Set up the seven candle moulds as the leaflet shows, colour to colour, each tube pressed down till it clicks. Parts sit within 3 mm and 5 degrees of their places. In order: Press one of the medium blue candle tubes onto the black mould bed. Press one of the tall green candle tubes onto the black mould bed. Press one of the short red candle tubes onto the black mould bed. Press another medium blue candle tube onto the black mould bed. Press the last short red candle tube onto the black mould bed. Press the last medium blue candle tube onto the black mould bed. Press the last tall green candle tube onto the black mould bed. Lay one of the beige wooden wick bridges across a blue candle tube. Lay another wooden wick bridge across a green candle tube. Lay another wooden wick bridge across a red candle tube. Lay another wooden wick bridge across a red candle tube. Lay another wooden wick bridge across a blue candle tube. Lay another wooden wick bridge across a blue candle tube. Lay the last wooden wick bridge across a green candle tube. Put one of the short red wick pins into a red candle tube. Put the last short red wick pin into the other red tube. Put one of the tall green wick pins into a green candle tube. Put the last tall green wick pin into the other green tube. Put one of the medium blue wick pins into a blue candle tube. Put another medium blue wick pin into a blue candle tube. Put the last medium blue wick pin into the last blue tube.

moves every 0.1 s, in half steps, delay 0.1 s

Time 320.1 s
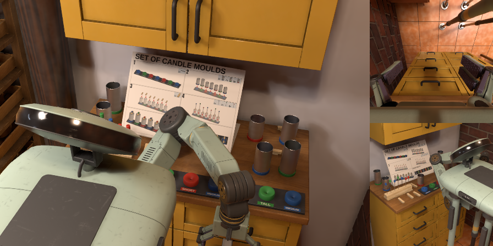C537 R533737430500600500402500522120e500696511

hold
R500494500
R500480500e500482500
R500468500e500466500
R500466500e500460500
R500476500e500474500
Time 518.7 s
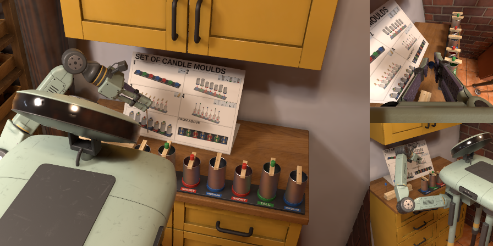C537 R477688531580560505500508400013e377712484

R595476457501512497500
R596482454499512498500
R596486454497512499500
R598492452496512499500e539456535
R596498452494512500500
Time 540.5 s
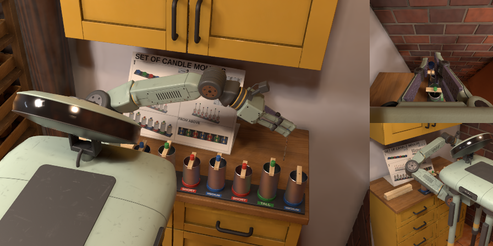C537 R578683496587546484481502402012e441690524

R556520479495504504500e563506506
R537516485497502503500e539500502
R518508492
hold
hold
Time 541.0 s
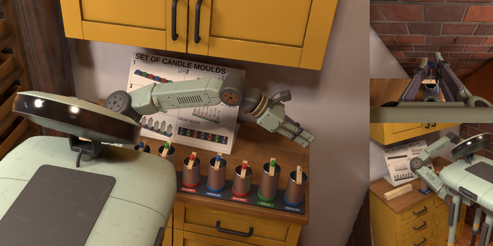C537 R589687491585549481478499402012e456692526

R500500500
hold
R500504500498500501500
R500508500
R501512502
R501512502
R500510500
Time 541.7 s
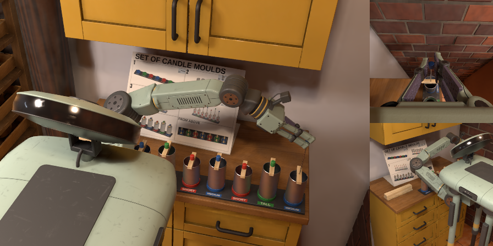C537 R589688491585549480478498402012e456693526

R500510500
hold
hold
hold
R500518500
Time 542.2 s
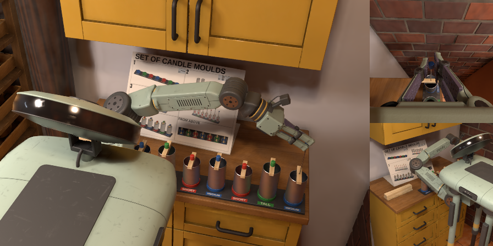C537 R589690491585549480478498402012e456693527

R500540500
R500556500
R499560498
R499562498
R498560501
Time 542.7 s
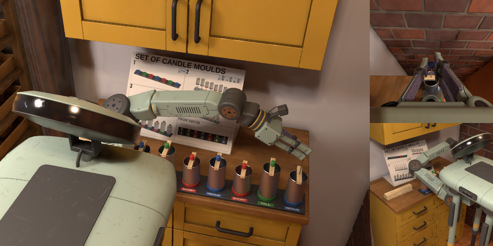C537 R589702491585549480478498402012e453698528

R498554501
R500546500
R500534500
R500522500
R500510500
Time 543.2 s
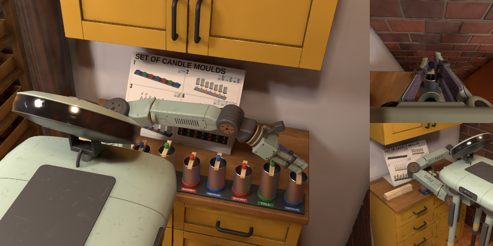C537 R589713491585549480478498402012e452702529

hold
hold
R500500500500500500510
R500500500500500500509
hold
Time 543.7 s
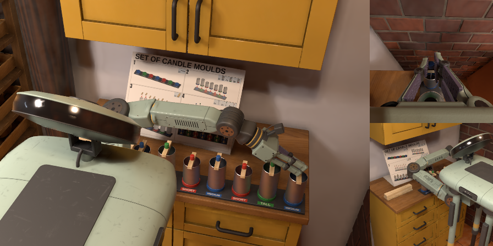C537 R589714491585549480478498402014e452702529

hold
hold
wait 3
R500482500
R497464499
R482454491
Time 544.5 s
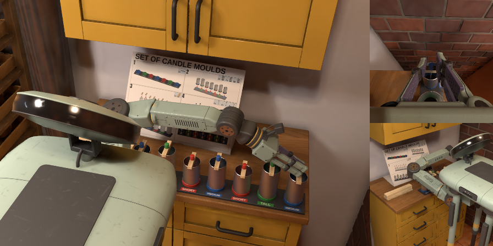C537 R589713491585549480478498402022e452702529

R466456482500500500540
R447452474500500500540
R431450466500500500540
R424450463500502500540
R423452461500502500540
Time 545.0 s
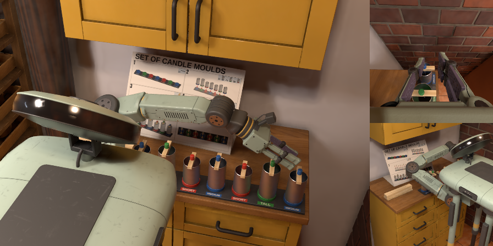C537 R578701486585549481479498402036e444696527

R433458466500500500535
R443466471
R459474478
R472482486
R485490493
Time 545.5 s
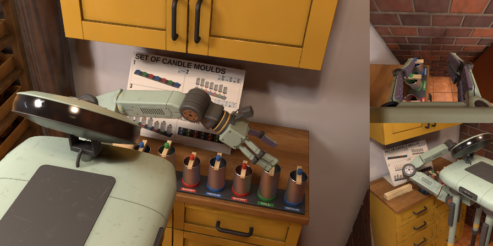C537 R561690477585548481479499402080e431694523

hold
hold
hold
hold
hold
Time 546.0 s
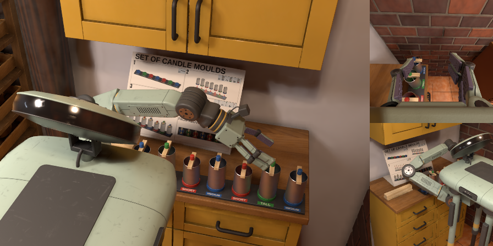C537 R560689477585549480478498402080e431694523

hold
hold
hold
hold
hold
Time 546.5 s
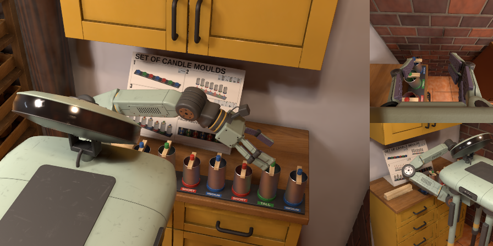C537 R560689477585549480478498402080e431694523

done
